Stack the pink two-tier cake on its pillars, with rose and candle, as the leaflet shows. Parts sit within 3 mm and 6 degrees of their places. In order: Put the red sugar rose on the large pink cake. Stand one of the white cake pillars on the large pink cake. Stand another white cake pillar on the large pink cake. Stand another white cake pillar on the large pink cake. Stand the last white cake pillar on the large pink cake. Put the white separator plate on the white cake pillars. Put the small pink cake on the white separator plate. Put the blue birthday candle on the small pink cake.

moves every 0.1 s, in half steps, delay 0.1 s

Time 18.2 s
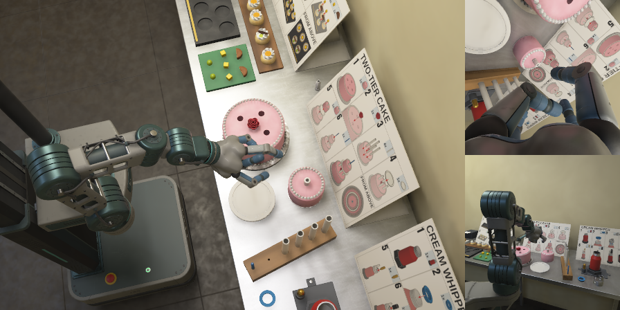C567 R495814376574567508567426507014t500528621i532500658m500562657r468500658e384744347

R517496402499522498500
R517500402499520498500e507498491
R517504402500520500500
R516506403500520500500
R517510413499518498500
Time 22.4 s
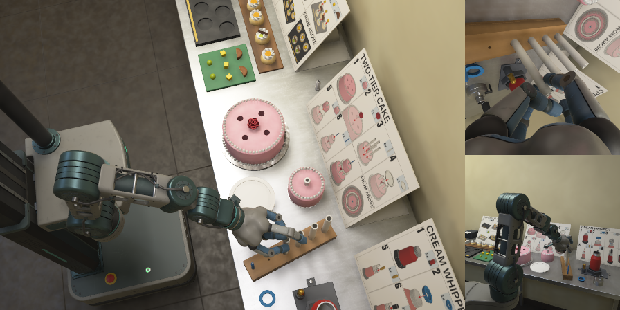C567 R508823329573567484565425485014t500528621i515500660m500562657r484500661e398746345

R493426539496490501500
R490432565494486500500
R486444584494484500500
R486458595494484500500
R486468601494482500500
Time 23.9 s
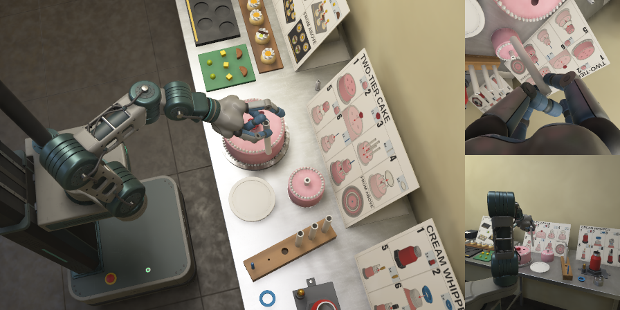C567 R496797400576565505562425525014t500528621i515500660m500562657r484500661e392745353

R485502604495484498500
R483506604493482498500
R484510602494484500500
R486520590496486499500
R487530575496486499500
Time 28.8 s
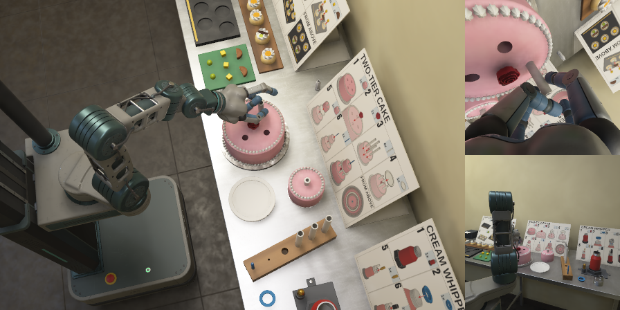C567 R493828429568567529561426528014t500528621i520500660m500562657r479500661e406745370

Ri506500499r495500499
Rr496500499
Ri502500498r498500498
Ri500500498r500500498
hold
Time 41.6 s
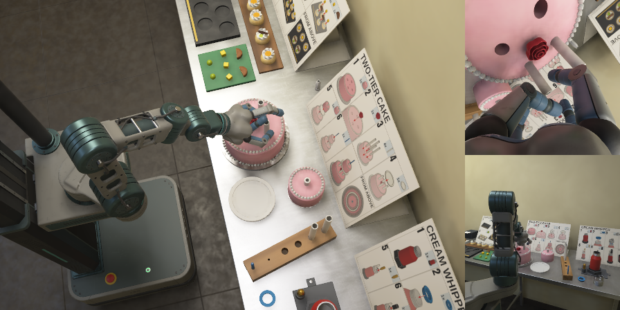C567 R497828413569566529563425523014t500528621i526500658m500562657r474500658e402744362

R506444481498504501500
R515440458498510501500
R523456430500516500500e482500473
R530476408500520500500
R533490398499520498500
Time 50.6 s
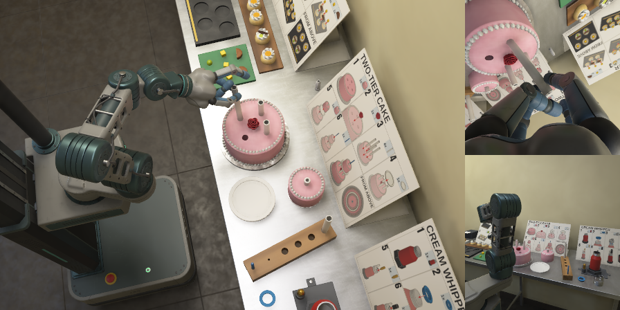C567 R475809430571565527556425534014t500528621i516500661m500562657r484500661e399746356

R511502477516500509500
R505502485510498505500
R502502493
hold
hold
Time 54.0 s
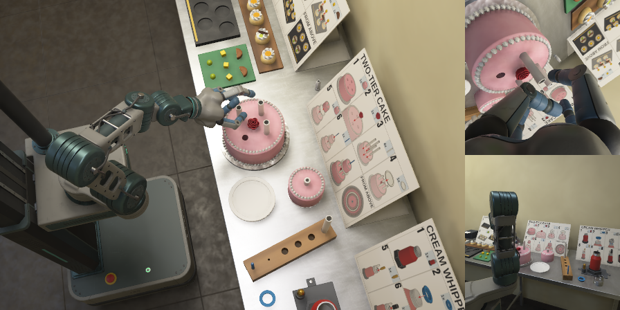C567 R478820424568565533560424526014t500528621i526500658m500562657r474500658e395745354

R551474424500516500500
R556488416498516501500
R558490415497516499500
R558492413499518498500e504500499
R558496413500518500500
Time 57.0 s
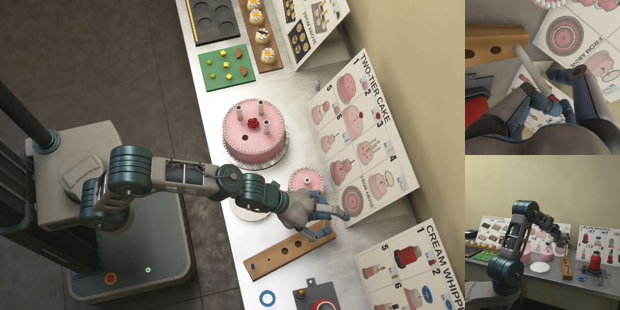C567 R537829343575565490565424492014t500528621i526500658m500562657r474500658e424753350

hold
Ri493500501r507500501
hold
Ri493500501r507500501
Ri493500500r507500500
Ri493500500r507500500
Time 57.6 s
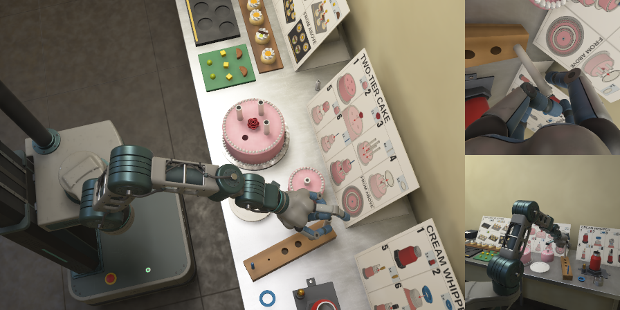C567 R537829343575565490565424492014t500528621i519500659m500562657r480500659e424753350

Ri491500499r509500499
Ri491500498r509500498
Ri489500496r511500496
Ri488500495r512500495
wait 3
R500482500
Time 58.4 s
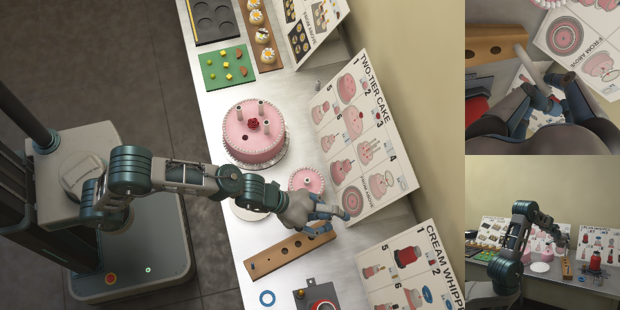C567 R537829343575565490565424492014t500528621i516500661m500562657r484500661e424753350

R500460500e483496495
R497440503500498500500
R491430510498496501500
R479426529496492499500
R464428547495486498500
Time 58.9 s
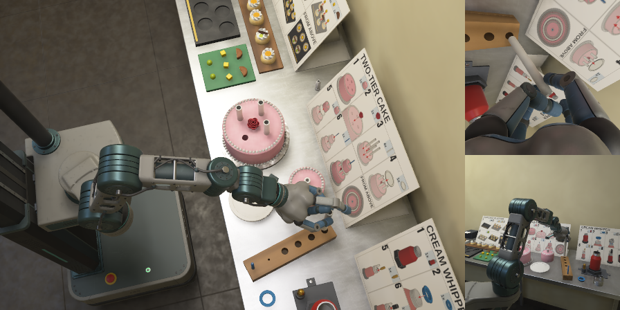C567 R535816345576565491565424494014t500528621i516500661m500562657r484500661e419751350

R452440560494484500500
R444454569494484500500
R441468577494486500500
R437474578494486500500
R438480580494484500500
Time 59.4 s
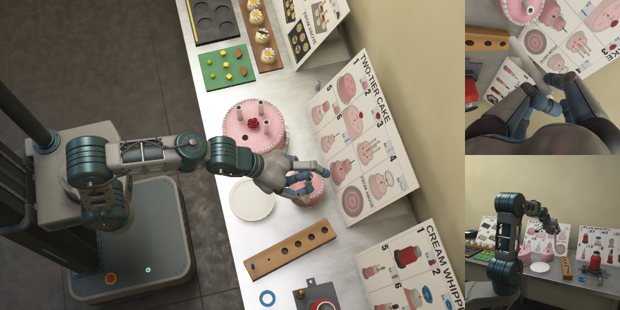C567 R521802363577564498564423507014t500528621i516500661m500562657r484500661e403745352

R438484580494484500500
R436488581492484501500
R436492581492486501500
R436494581494486500500
R436496581494484500500
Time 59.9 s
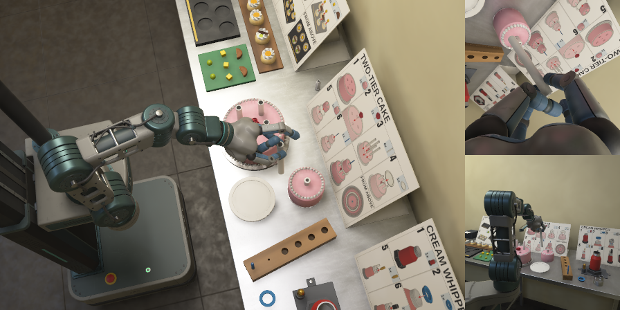C567 R504798384577563505561424521014t500528621i516500661m500562657r484500661e390744352

R436500581494484500500
R437504583492484501500
R437508583492486501500
R438510580494486500500e530496500
R445522571494486500500
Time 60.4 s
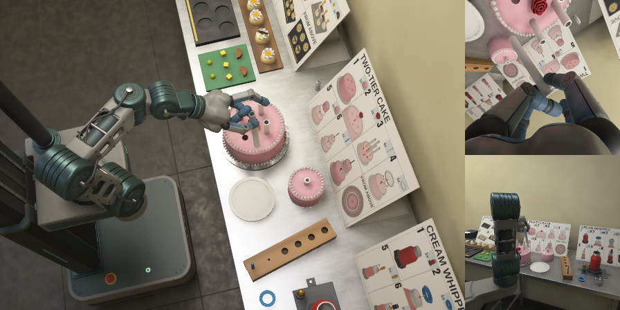C567 R486798406576563513556425534014t500528621i516500661m500562657r484500661e390746347

R455532557494488500500
R475538537
R491536512
R498522501
hold
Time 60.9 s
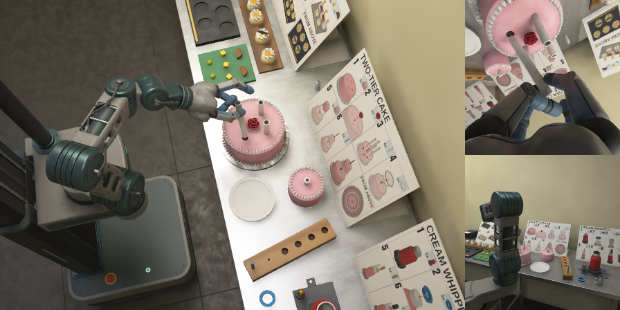C567 R478807416576564516554426541014t500528621i516500661m500562657r484500661e396745351

hold
hold
hold
hold
R502504499
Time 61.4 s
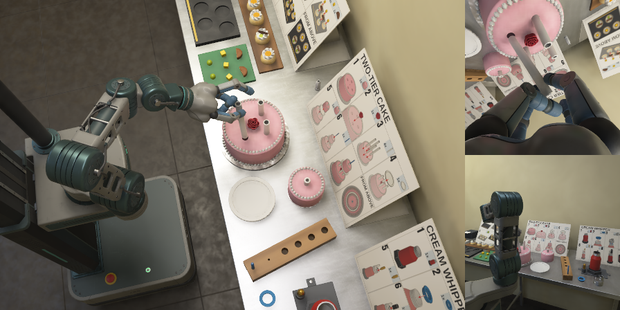C567 R478807417575564516554426541014t500528621i516500661m500562657r484500661e396745351

R501510497
R501512497497500499500
R500510500
R499508504
R498504505
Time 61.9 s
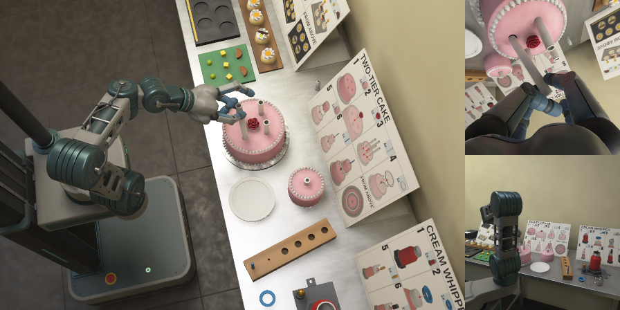C567 R478809416576563515553426541014t500528621i516500661m500562657r484500661e396745352

R498502505503500501500
R499502503505500502500
R505500490512500504500
R511498477520500508500
R512498468523498511500
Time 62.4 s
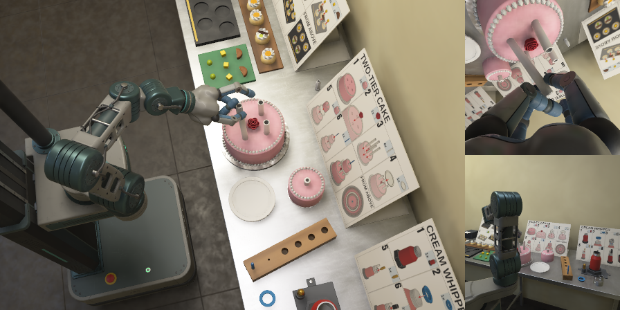C567 R479810416574564519555425536014t500528621i516500661m500562657r484500661e395745351

R512500468522498509500
R508502476515500507500
R505502485510500505500
R502502493
hold
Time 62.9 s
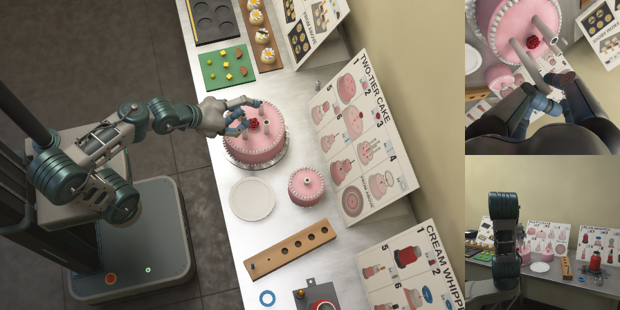C567 R481810410570565529560424525014t500528621i516500661m500562657r484500661e386745345

hold
hold
R502514499
R502532499
R500544500
R498548501
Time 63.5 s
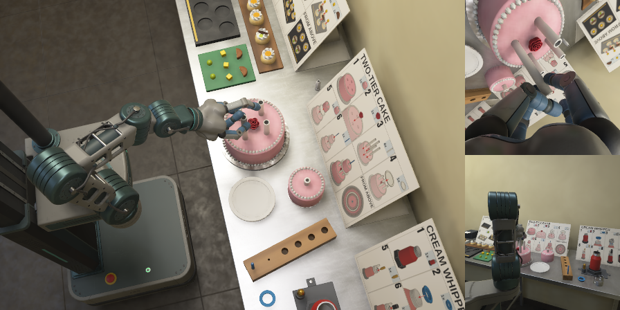C567 R481814410570565529560424525014t500528621i516500661m500562657r484500661e387745346

R500548500
R500548500
R500542500
R499532498
R499516498
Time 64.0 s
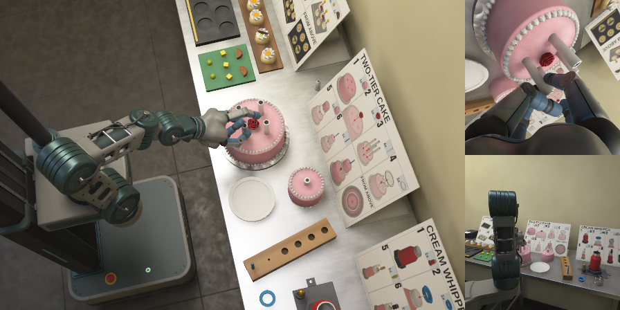C567 R481826410570565529560424525014t500528621i516500661m500562657r484500661e391744351

hold
R500500500
hold
Ri508500501r492500501
Ri507500500r493500500
Ri507500500r493500500
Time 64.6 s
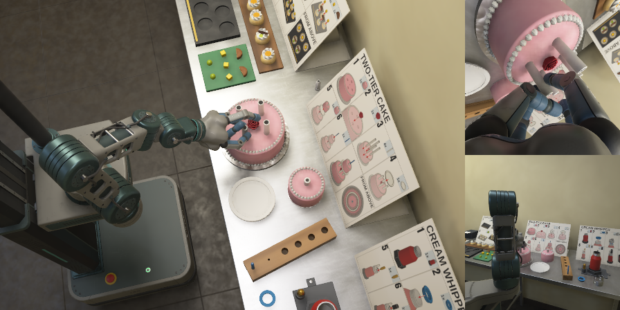C567 R481828410570565529560424525014t500528621i517500661m500562657r483500661e392744352

Ri507500500r493500500
Ri506500499r495500499
Rr496500499
Ri502500498r498500498
Ri499500498r500500498
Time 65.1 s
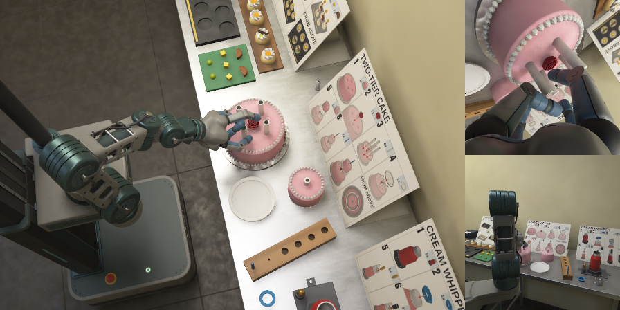C567 R481828410570565529560424525014t500528621i527500660m500562657r474500660e392744352

Ri499500498
hold
Rr500500499
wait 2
R488486496t500470526i510500500m500474500r490500500
R474472488t500435536i522500500m500486500r478500500
R459456481t500417530i532500500m500503500r468500500e457504447
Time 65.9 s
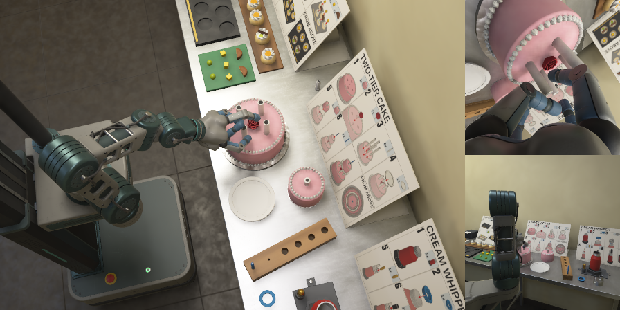C567 R480827410570565529560424525015t500523627i528500658m500557658r472500657e391744351

R454450474497498499500t500436513i535500499m500522499r465500499e448502440
R461460450490492491500t500463502r476500500e437502444
R474478429484486485500t500483499i514500499e425502457
R482494415480482480500t500492499r495500500e416500473
R482506411478480480500m500502500e416498490
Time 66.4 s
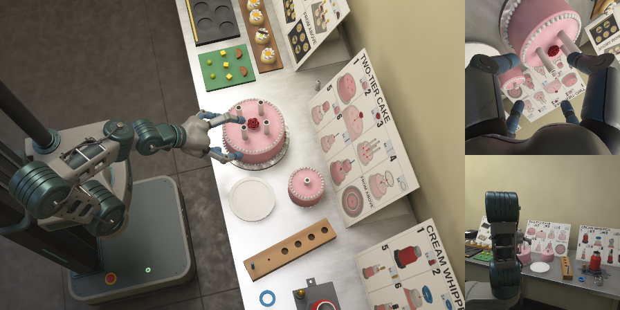C567 R471817398573563529554423534114t500434658i568500657m500567657r433500658e376745336

R482518411478482480500e426496508
R483524413480482480500e442496521
R482534417480480480500e468494529
R484542421480480480500e501496525
R486554426477482478500e538502512
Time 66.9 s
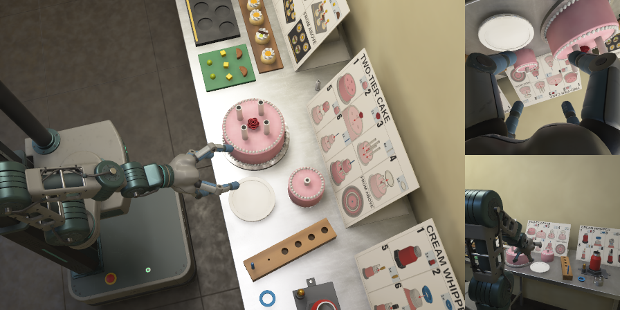C567 R466822375579554530530424557119t500431657i569500657m500569657r431500658e359744339

R487564436479482478500e567514491
R492568454481482482500e579530471
R495568470483484483500
R496556484486488486500
R499538492490492491500
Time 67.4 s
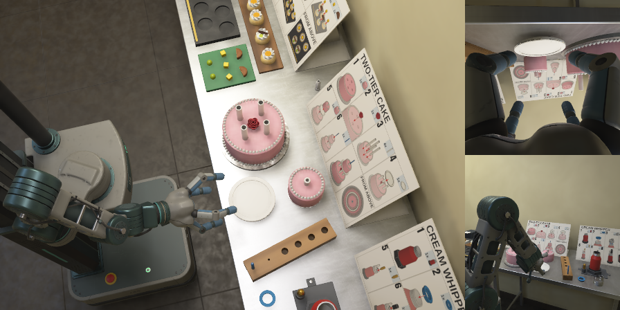C567 R463839360583545534506433574119t500431657i569500657m500569657r431500658e375750335

R499520498
R498508501499498498500
hold
Re475506513
hold
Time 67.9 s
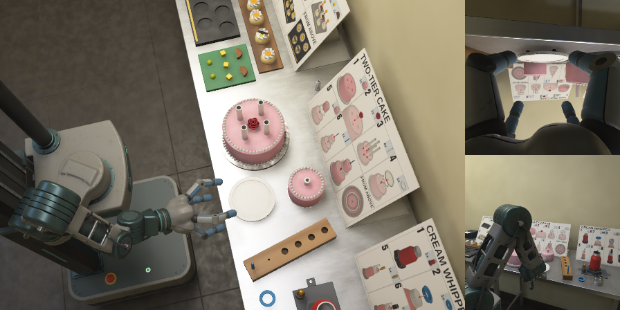C567 R463844358584542535500436577119t500431657i569500657m500569657r431500658e382755331

hold
hold
hold
hold
R506498504498500507500t500488500i512500500m500512500r488500500
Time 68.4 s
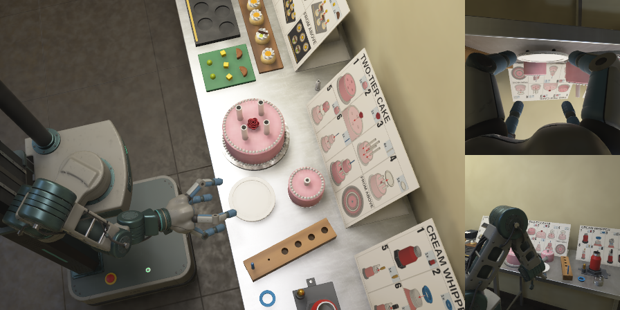C567 R463844359584542535500436577119t500431657i569500657m500569657r431500658e379756332

R511494507497502514500t500481500i519500500m500519500r481500500
R518494508493504522500
R523494511491506529500
R528494511491508533500
R529494511491510533500
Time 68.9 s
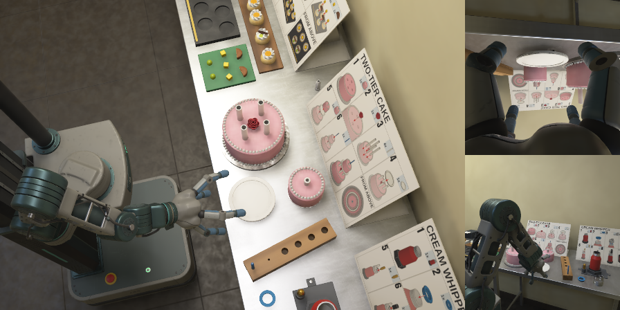C567 R466843360577556532511440579156t500412657i588500657m500587657r413500658e375750338

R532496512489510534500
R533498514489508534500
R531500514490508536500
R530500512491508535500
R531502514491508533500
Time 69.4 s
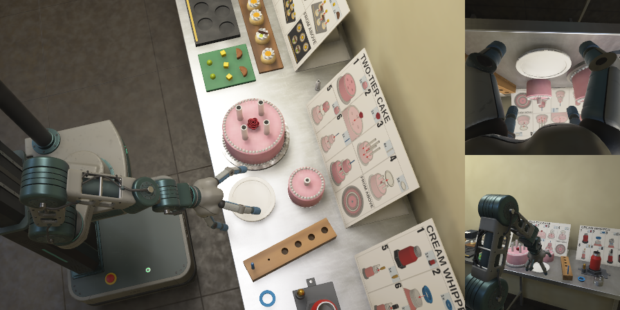C567 R474843363557580520535454582157t500412657i588500657m500588657r412500658e380747342

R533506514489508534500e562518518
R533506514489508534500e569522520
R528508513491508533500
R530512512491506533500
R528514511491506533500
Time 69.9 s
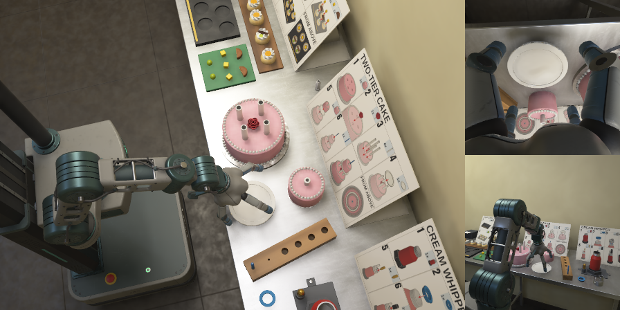C567 R482845366530595509553476581157t500412657i588500657m500588657r412500658e399752347

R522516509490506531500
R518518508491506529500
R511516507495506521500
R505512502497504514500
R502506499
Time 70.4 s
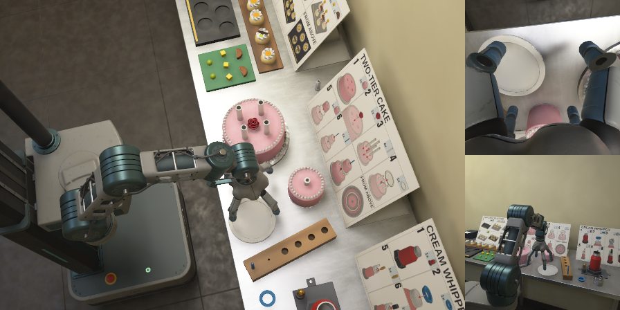C567 R486849369503600501561497579157t500412657i588500657m500588657r412500658e419758352

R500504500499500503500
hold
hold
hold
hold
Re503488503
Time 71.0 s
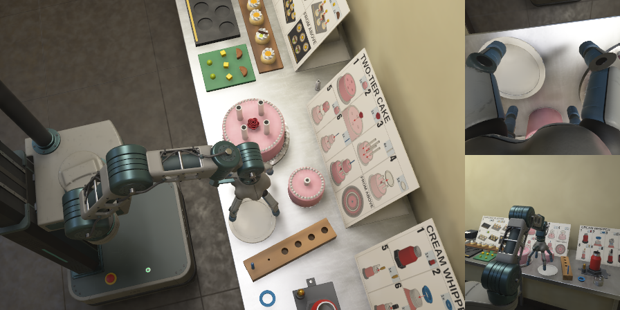C567 R486850369499600500562500579157t500412657i588500657m500588657r412500658e421759353

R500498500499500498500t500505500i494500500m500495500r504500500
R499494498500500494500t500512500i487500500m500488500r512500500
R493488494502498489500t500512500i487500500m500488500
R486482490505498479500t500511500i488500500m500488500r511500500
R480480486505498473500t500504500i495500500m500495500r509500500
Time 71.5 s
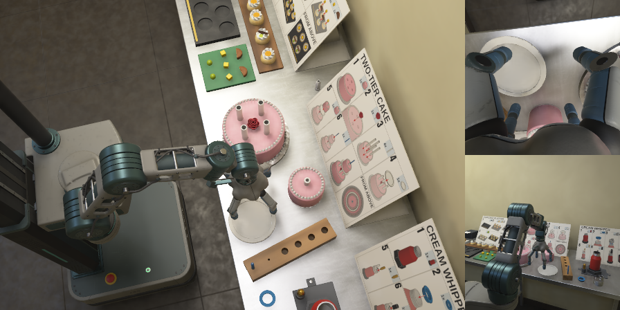C567 R486848368506600501561495579134t500424658i576500657m500577658r423500658e418756353

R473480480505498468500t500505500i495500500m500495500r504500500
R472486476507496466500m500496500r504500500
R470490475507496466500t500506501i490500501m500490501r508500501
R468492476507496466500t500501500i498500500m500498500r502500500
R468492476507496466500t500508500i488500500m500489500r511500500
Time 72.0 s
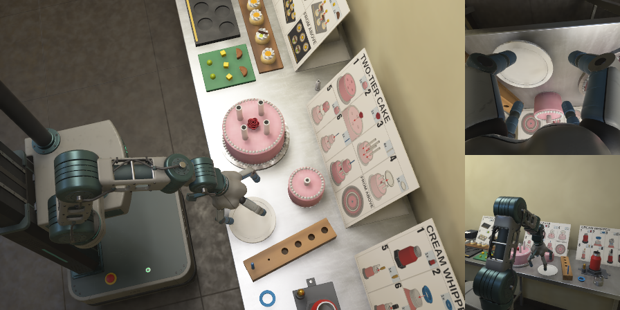C567 R479844362536593507554473580117t500431658i567500658m500568658r432500658e396749346

R467494474507498466500t500499499i503500499m500502499r498500499
R469498473507498466500i504500500
R470500475507496466500
R470500475507496466500m500503500
R468500476507496466500
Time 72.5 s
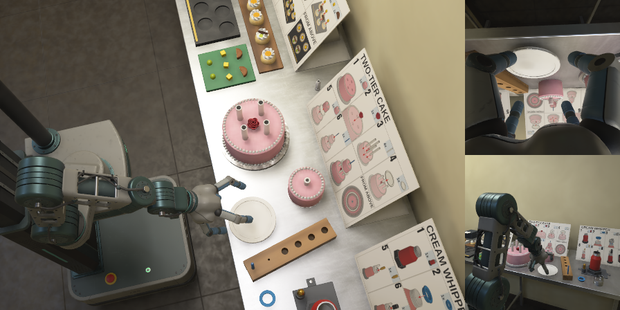C567 R472843355564576514539453579118t500431657i569500658m500568657r431500657e377746342

R470502475507496466500
R469504473507496468500e488514483
R472506476507498468500e501528478
R475506479506498470500e512532470
R481508483504498477500e523528464
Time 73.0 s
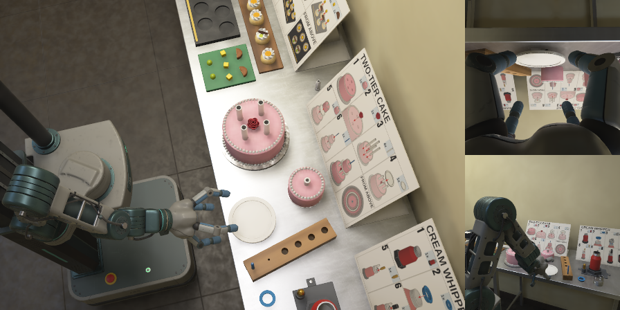C567 R464843349583552519520439577119t500431657i569500658m500569657r431500657e372749338

R491508486505498483500
R495504493
hold
hold
hold
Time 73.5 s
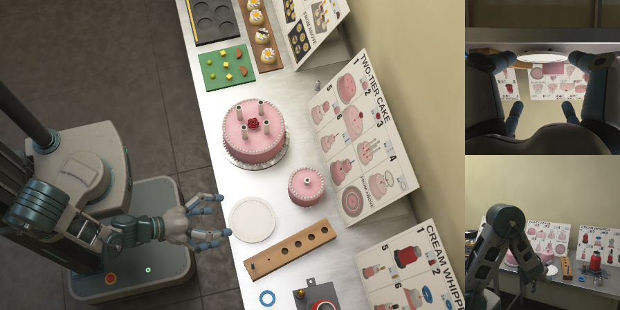C567 R462844347588543521513436576119t500431657i569500658m500569657r431500657e375754332

R505498502498498505500t500496500i504500500m500504500r495500500
R512494504496498512500t500484500i516500500m500516500r484500500
R521494505493498522500t500482500i518500500m500518500r482500500
R525494506491496529500m500514500r486500500e481478528
R530494506490496531500i507500499e486484524
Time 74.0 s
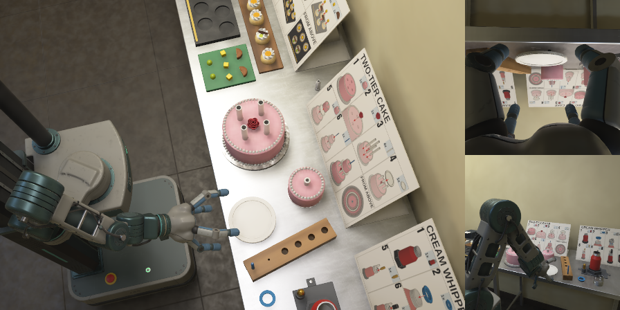C567 R465844348582553522518441578151t500414657i584500658m500584658r416500658e374750335

R530494506488498532500
R532496507487498535500
R532498507487496535500
R532500507489496534500
R532502507489496534500
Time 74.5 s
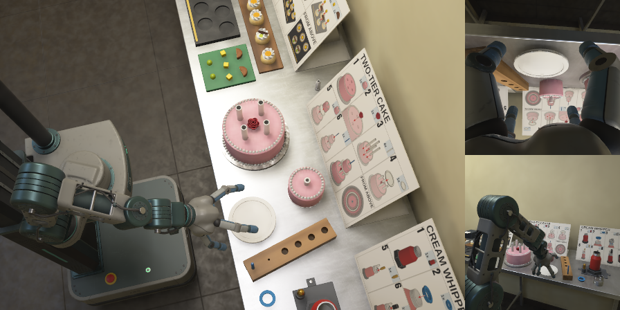C567 R473843349561578517531457585157t500412657i589500657m500588658r412500658e376748339

R532504507489496534500
R533504509489496534500
R531506510487494535500
R531508508487494535500
R531512508488496532500
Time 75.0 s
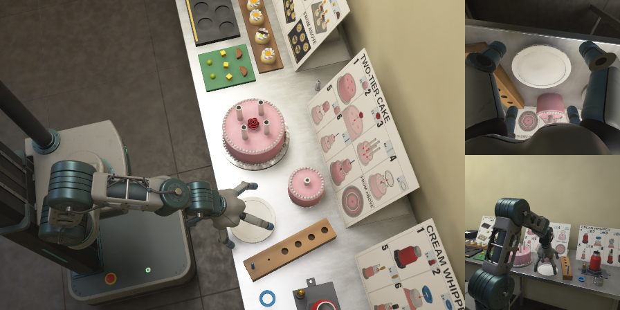C567 R480845351532594510538477590157t500412657i589500657m500588658r412500658e393750341

R529516509488496532500
R524518506490496531500
R519518506491496527500
R512516504492498520500
R505512502495498515500
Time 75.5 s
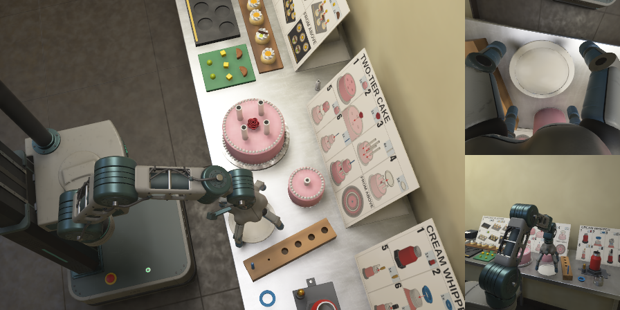C567 R486849353505600502538497592157t500412657i589500657m500588658r412500658e415756345

hold
hold
hold
hold
hold
hold
